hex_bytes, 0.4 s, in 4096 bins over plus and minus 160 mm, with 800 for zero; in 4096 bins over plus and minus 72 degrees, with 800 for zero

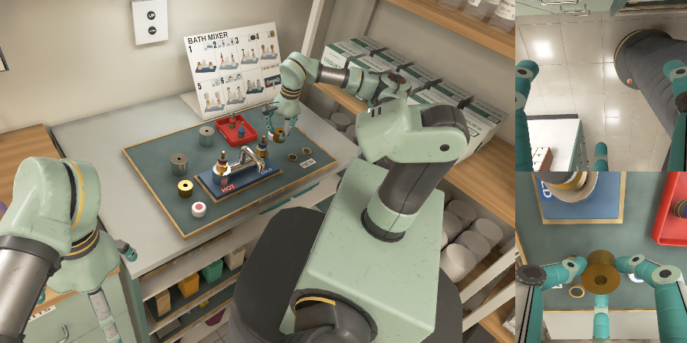R 179 715 933, 0 100 0, -12 0 99, 36, tips 0 -26 146, 22 13 146, -23 13 146. L -174 547 251, 0 100 0, 42 0 91, 142, tips 0 82 147, 71 -41 147, -71 -41 147. Base. Camera 818, 10 69 71, 99 -14 0

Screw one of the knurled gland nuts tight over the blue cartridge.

AB45864E87F67FE5D0DA1800800800800800800800800800800800800800800800000800800800800800800800800800800800800
